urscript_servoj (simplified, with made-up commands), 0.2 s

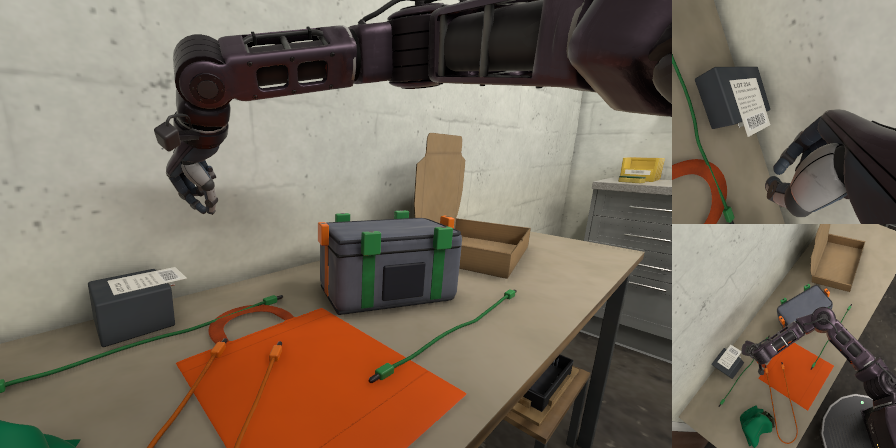R joints 118 65 -126 90 62 -72 47, 517 -458 221, -22 -32 -92, 90 -42 -7, 0, tips 14 30 102, 15 46 102, 5 37 61, -8 34 54, -18 33 49. Torso joints 631. Base. Camera 281 26 314, 7 -97 -22, -100 -8 1
servoj([2.0667, 1.1345, -2.2076, 1.5714, 1.0873, -1.2646, 0.8161])
rq_move(255)
set_thumb([0.014, 0.030, 0.102])
set_index([0.015, 0.046, 0.102])
set_middle([0.005, 0.037, 0.061])
set_ring([-0.008, 0.034, 0.054])
set_little([-0.018, 0.033, 0.049])
set_torso([0.631])
set_base([0.000, 0.000, 0.0000])

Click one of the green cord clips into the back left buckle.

servoj([1.9839, 1.1238, -2.2838, 1.4827, 0.9966, -1.2376, 0.8892])
rq_move(206)
set_thumb([0.013, 0.019, 0.105])
set_index([0.013, 0.059, 0.106])
set_middle([0.005, 0.037, 0.062])
set_ring([-0.008, 0.034, 0.055])
set_little([-0.018, 0.033, 0.050])
set_base([0.000, 0.000, 0.0002])
